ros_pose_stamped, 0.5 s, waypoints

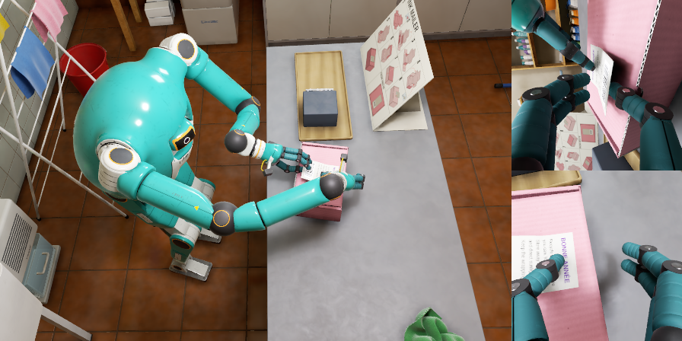R 673 6 101, 12 64 -76, 99 -7 11, 70, tips 0 -49 146, 12 38 147, -12 38 147. L 542 11 113, 91 8 -40, -40 -3 -92, 20, tips 0 21 147, 12 -16 146, -12 -16 147. Base. Camera 706 -810 1386, -21 51 -84, 96 27 -7
right_pose: {position: {x: 0.6729, y: 0.0063, z: 0.1009}, orientation: {x: -0.672, y: -0.653, z: -0.287, w: 0.200}}
right_gripper: {position: 0.0697}
right_thumb: {thumb_x: 0.0000, thumb_y: -0.0487, thumb_z: 0.1459}
right_index: {index_x: 0.0115, index_y: 0.0381, index_z: 0.1466}
right_middle: {middle_x: -0.0115, middle_y: 0.0381, middle_z: 0.1470}
left_pose: {position: {x: 0.5420, y: 0.0108, z: 0.1128}, orientation: {x: -0.616, y: 0.567, z: -0.369, w: 0.404}}
left_gripper: {position: 0.0200}
left_thumb: {thumb_x: 0.0000, thumb_y: 0.0214, thumb_z: 0.1468}
left_index: {index_x: 0.0115, index_y: -0.0157, index_z: 0.1461}
left_middle: {middle_x: -0.0115, middle_y: -0.0156, middle_z: 0.1466}
base: {forward: 0.0000, left: 0.0000, turn_left: 0.000}

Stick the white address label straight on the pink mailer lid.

right_pose: {position: {x: 0.6765, y: 0.0049, z: 0.0896}, orientation: {x: -0.671, y: -0.656, z: -0.291, w: 0.184}}
right_gripper: {position: 0.0488}
right_thumb: {thumb_x: 0.0000, thumb_y: -0.0325, thumb_z: 0.1447}
right_index: {index_x: 0.0115, index_y: 0.0383, index_z: 0.1466}
right_middle: {middle_x: -0.0115, middle_y: 0.0386, middle_z: 0.1469}
left_pose: {position: {x: 0.5240, y: 0.0081, z: 0.1133}, orientation: {x: -0.617, y: 0.569, z: -0.368, w: 0.401}}
left_gripper: {position: 0.0010}
left_thumb: {thumb_x: 0.0000, thumb_y: 0.0136, thumb_z: 0.1438}
left_index: {index_x: 0.0115, index_y: -0.0159, index_z: 0.1456}
left_middle: {middle_x: -0.0115, middle_y: -0.0151, middle_z: 0.1465}
base: {forward: -0.0001, left: -0.0003, turn_left: 0.000}
